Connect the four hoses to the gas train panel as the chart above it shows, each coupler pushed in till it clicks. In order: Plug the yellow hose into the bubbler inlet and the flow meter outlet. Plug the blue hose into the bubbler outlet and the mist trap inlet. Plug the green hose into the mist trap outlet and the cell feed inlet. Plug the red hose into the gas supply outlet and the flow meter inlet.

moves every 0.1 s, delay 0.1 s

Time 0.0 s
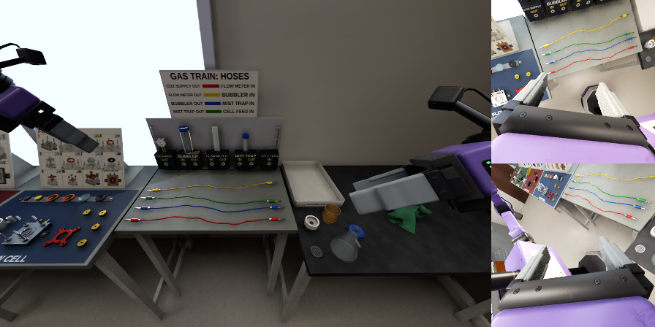C535 R543546295427564522558543569094e631557231 L405542334521589541589500455094e373556260

hold
B501500504
B505500516
B510500532
L498501501 B515501547
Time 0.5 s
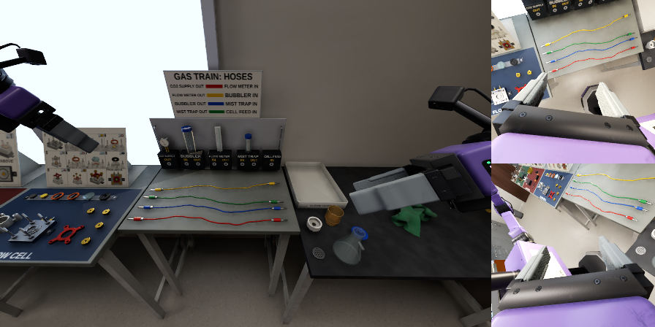C534 R543546295427564522558543569094e630557232 L405542334521589541589500455094e372556261

R498501503 B519501558
B521501566
R498500501 L499500500 B523501571
B523502574
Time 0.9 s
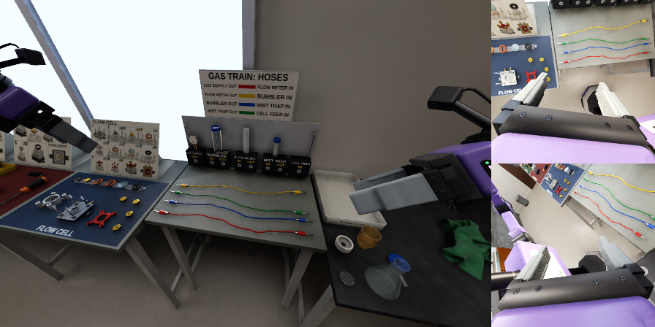C535 R543546295427564522558543569094e631557231 L405542333521589541589500455094e373556260

B523502572
B521501564
B518501553
B514501543
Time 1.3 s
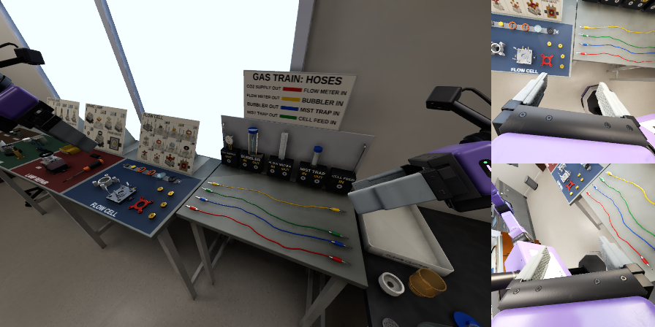C535 R543546295427564522558543569094e631557231 L405542333521589541589499455094e373556259

R502499497 B509500529
B504500512
L502499499 B508500494
B521500475
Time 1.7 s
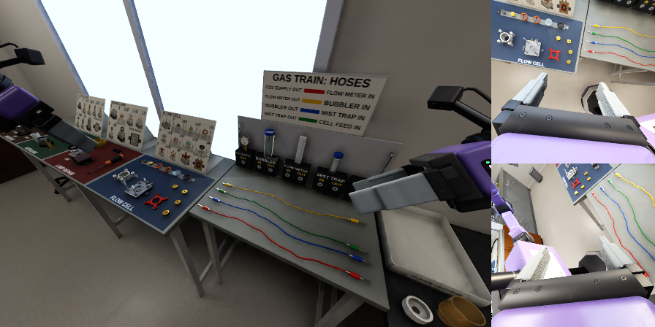C534 R543546295427564522558543569094e631557232 L405542334521589541589500455094e373557261

L503501504 B537499458
R504503508 B549498445
L503503510 B555497439
B554497440
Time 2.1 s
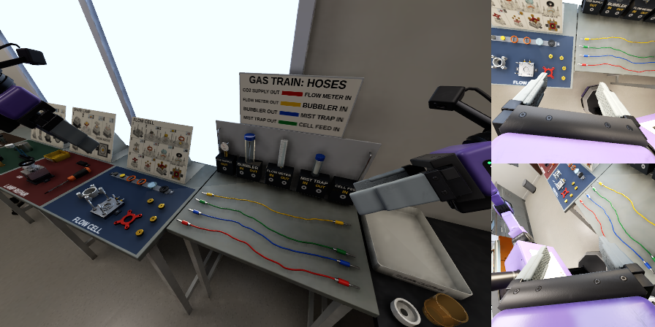C535 R543546295427565522559543569094e631557230 L406543334521589540589499455094e373556259

B546498449
B534499463
R498498495 B519499479
L497499495
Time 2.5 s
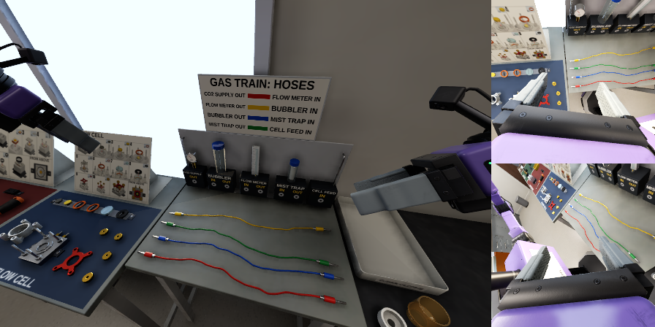C535 R543546295427564522558543569094e630557230 L406542334521589540589500455094e372556259

L497499494
hold
R500500500
hold
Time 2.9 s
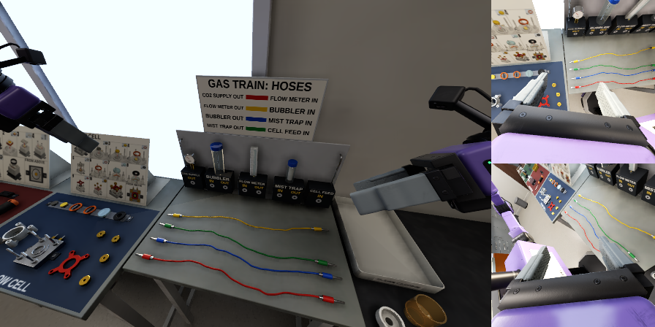C534 R543546295427564522558543569094e631557232 L406542334521589541589500455094e373556261

hold
hold
hold
hold
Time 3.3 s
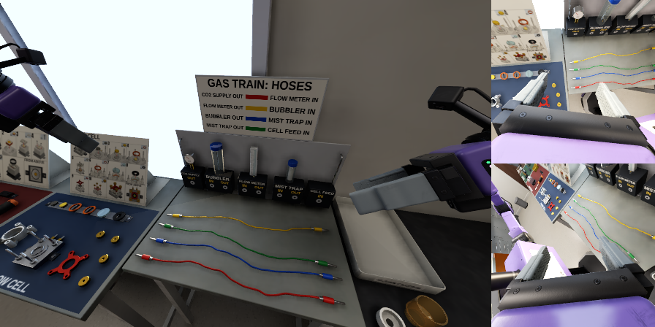C535 R543546295427564522558543569094e631557231 L406542334521589541589500455094e373556260

hold
R502501501500501500500 L501501501500499500500
R508506504499505499500 L501506504499496500500
R515513507497511497500 L501512507498491500500
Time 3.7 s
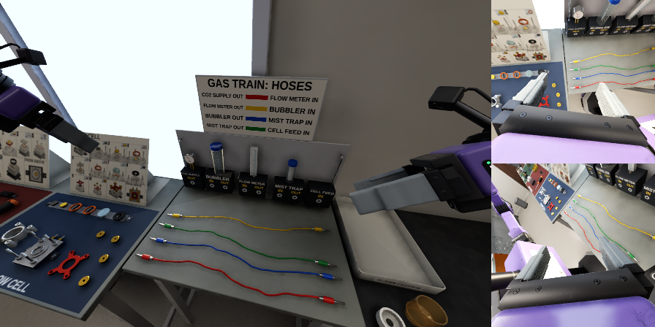C535 R544547295427565523560543568094e631558231 L406543334520589541590499456094e373557260

R521520511495516495500 L502518510497487500500
R524524513494519494500 L504522513497485500500
R525526515494520493500 L504524514497484500500
R524525516494521493500 L504525514497483500500
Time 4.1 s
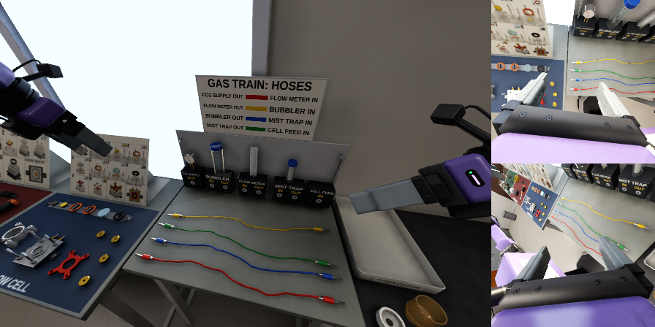C535 R552555300438571534576542549094e632562228 L407550338513591540596498473094e373558261

R521525516494521493500 L504524513498482500500
R520524517494521493496 L504525512498483500496
R519524517494521493500 L505525512498483500500
R518523517494521492493 L505526512497483500493
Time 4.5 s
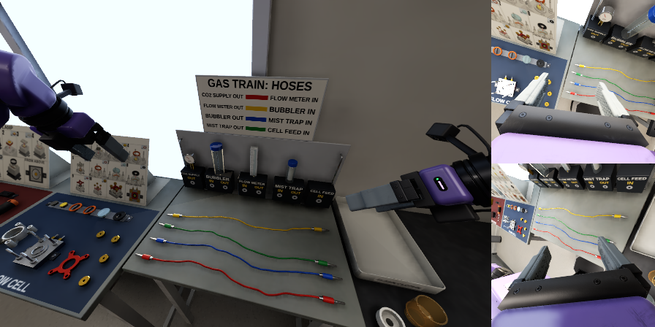C535 R560564306455579542589538524090e632563228 L408560343504592539600497495090e373559263

R517522518494521492500 L505526512498483500500
R516522518494521493493 L505527512498483500493
R515522518494521493500 L506527511498483500500
R514522517495521493492 L506527511498483500492
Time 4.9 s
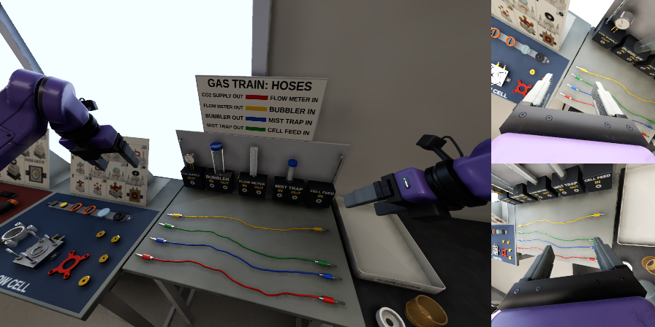C535 R566572313474585545595531496076e631560230 L410570348496593536598498518076e374560266

R513522517495521493500 L506527511498483500500
R511522518495521494493 L506528510499483500493
R510522518495521495500 L506528509499483500500
R509522518495521495492 L506528509499483500492
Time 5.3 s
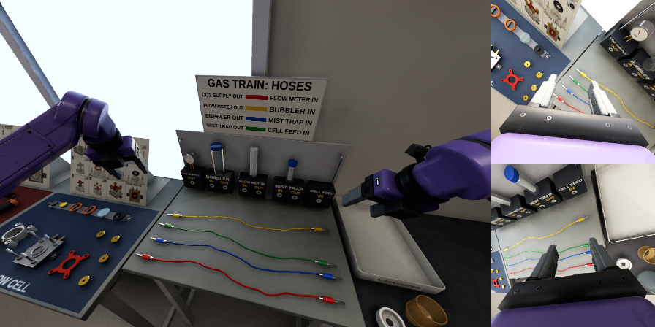C535 R571581319493590544592523469061e629554236 L413580351488594533592498539061e375560269

R508523517495521495500 L506528509499482500500
R507524517495522495493 L507529509499483500493
R505525517496522495500 L507530508499483500500
R503525517496522495492 L507529507499483500492
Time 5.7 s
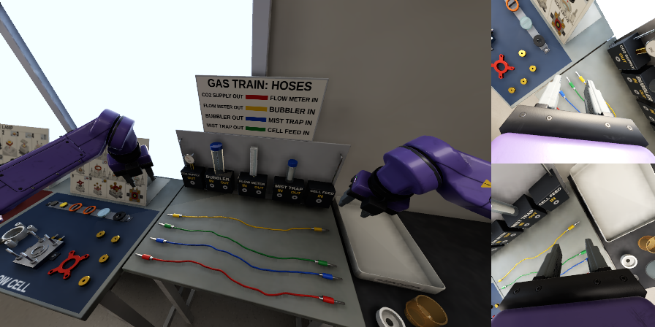C535 R573590326510592537581514443046e625548244 L415591355481594528581499559046e378560274

R502526517497522496500 L507529506500483500500
R501527516497522496496 L507529506500483500496
R500529516497522497500 L507530506500483500500
R498529515497522497500 L507530506500483501500
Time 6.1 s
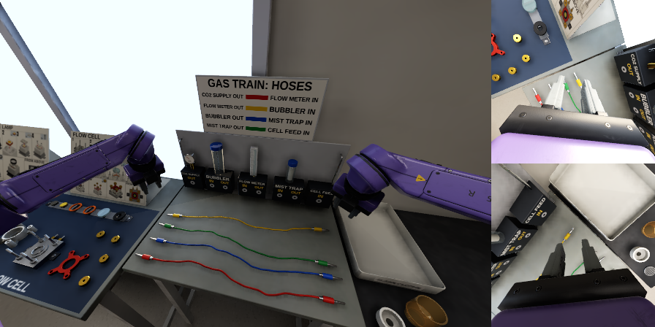C535 R574600332524593528562508422034e618544255 L418602357475594522566499575034e381561279

R497530515497522497500 L507530505500482501500
R496531514498522497500 L507530504500483501500
R494532513499522497500 L508530503500483501500
R493532512499522498500 L508530503500483501500e510510515
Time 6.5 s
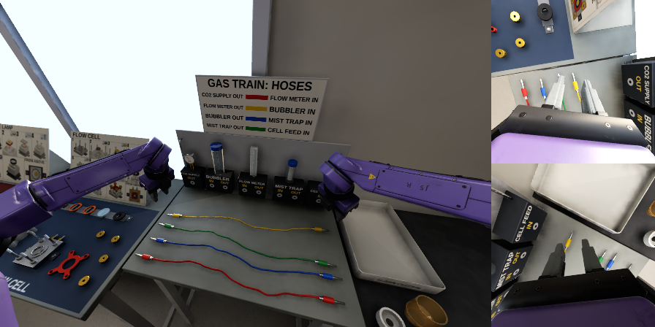C535 R572611337534593517537503407034e610545267 L420613359470594516548500588034e384563285

R492532512499522499500 L508530503500483501500e511512516
R492533511499522499500 L508530502501483501500
R492533511499522500500 L508530502501483501500
R492532510499521500500 L508529501501483501500
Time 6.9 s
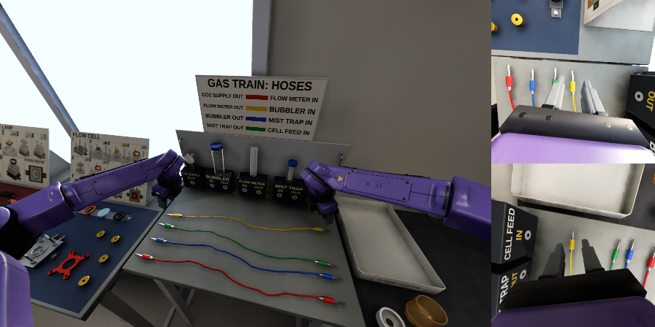C535 R569623342538592504509501400034e601550278 L423624360466593509527500596034e389567290

R494528508500518501500 L506525501501485501500
R495522506500514501500 L505519500501489501500
R497512503500509501500 L503511500500494501500
hold
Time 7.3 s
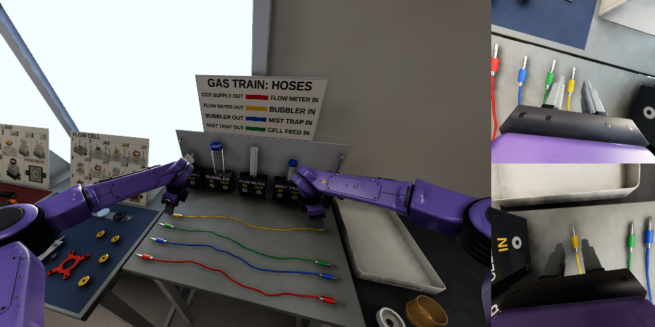C535 R567632344538593496489500401034e597556284 L425632360463593504512500599034e392570294

L500500499500499500500
hold
hold
R504505499 L506505500500502500500
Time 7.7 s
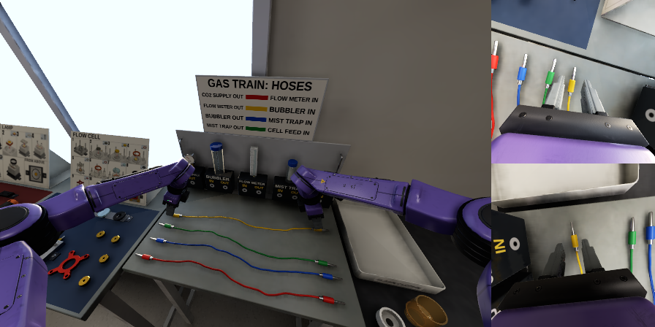C535 R567632344537593496489500401034e597556284 L425632360463593504511500599034e392570294

R508511497 L510510499500503500500
R507515497 L510514498
R504515498 L505515499
R500514500 L501515500
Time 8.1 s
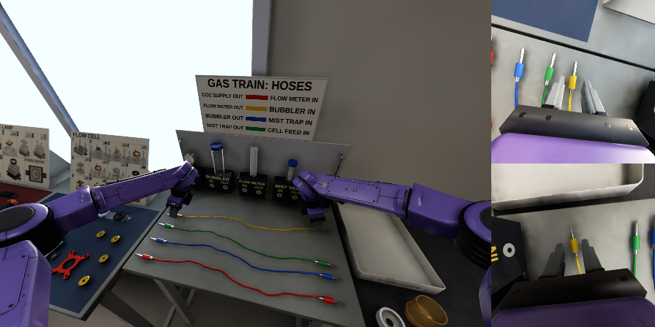C535 R569637344537593496489500401034e598558284 L428637360463593505513500599034e393572295

R500513500 L499513500
R500510500 L499510500
R500507500 L500506500
hold
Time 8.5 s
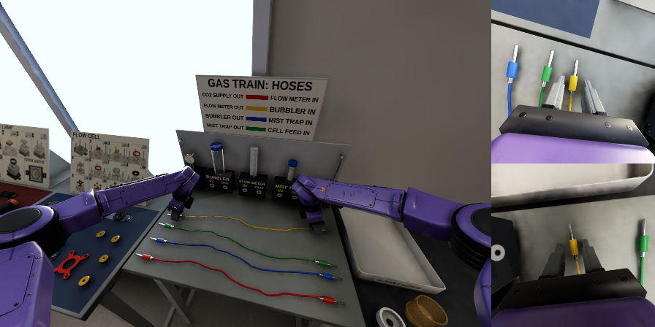C535 R570641344537593496489500401034e598560285 L428641360463593505513500599034e393574296

hold
hold
R500500500500500500466 L500500500500500500466
hold
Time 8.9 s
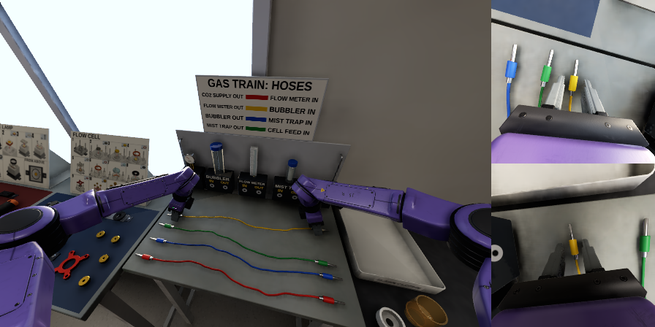C535 R569641344537593496489500401025e598560285 L428641360463593505513500599019e393574296

hold
hold
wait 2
R499484500501498500500 L501484500501503500500
R497468501501495500500 L502468500501506500500
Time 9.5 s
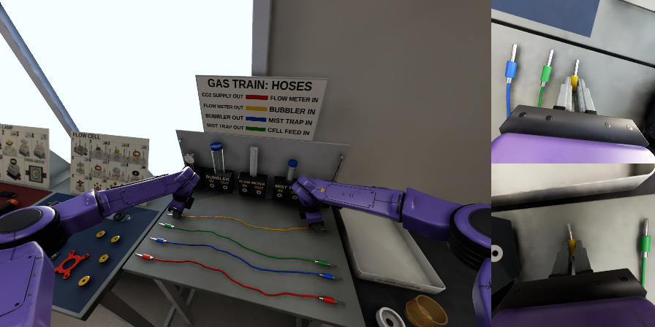C535 R569641344537593496489500401012e598560284 L428641360463593505513500599012e393573295

R493458502502489500500 L504458501502512500500
R489460503503485500500 L506461502502517499500
R483471506504482500500 L509472505503521499500
R478483509504481500500 L511483507503522499500
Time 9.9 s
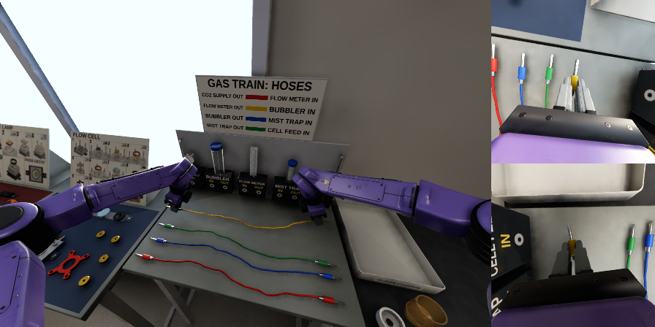C535 R566627345537593504503503400012e599552282 L430627361466593513530497595012e391567293

R473492510504480500500 L513492508503522499500
R470495510504480501500 L514495508503521498500
R469496509504480501500 L514496507503521498500
R469497509504480502500 L515497506503522498500
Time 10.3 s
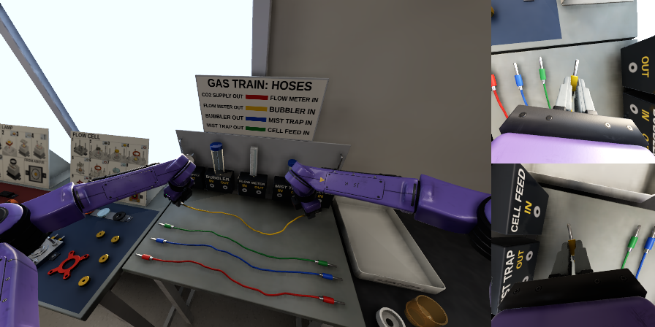C535 R557623348534592518528508404012e596551282 L435623363472593525555493583012e389567291

R469497510504480502500 L515497507502522497500
R469497510504480502500 L515497507502522497500
R468497510503480503500 L515496507502522497500
R468497509503480503500 L515497506502522497500
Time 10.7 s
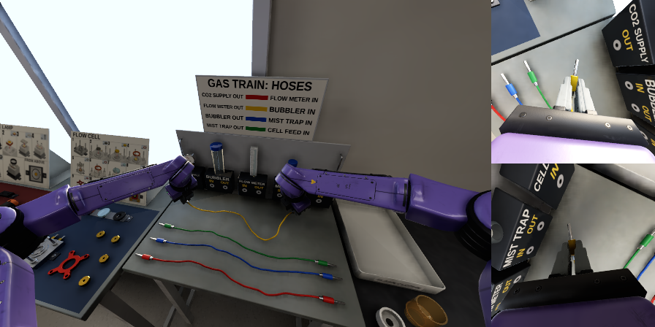C535 R545622352526592530551513415012e593551284 L440622366484592534576489565012e388568290

R468497509503480503500 L515497506502522497500
R468497508504481503500 L516497506502522497500
R468497509503481503500 L516497506502522497500
R468496508503480503500 L515497506501522496500
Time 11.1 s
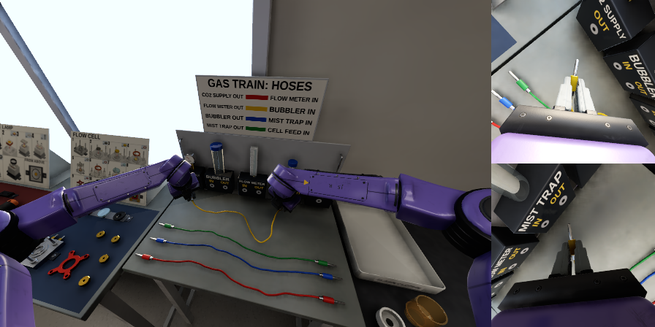C535 R533621355514591539570518431012e591553286 L446621368497592539590485540012e387569289

R468496508503480504500 L515496506501522496500
R468497508503480504500 L515496505501521496500
R468497508502480504500 L516497505501521496500
R469499508502480504500 L515499505501522496500e502506503
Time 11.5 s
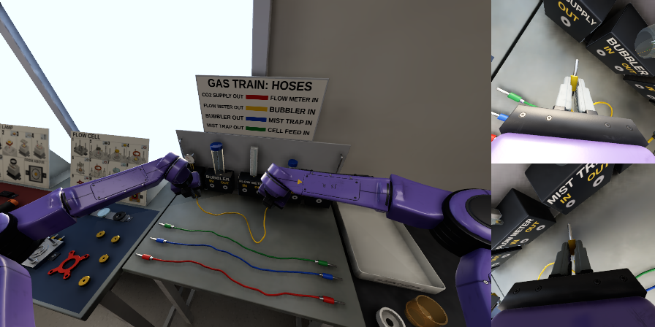C535 R521620358500590543585523452012e589555288 L452620370512591539597481514012e386570289

R474504510502480504500 L514504508500522497500e504508505
R480511513502481504500 L512511510500521497500e506509507
R489519515501485504500 L510518513500516497500e507511508
R496522516501490503500 L507522514500511498500
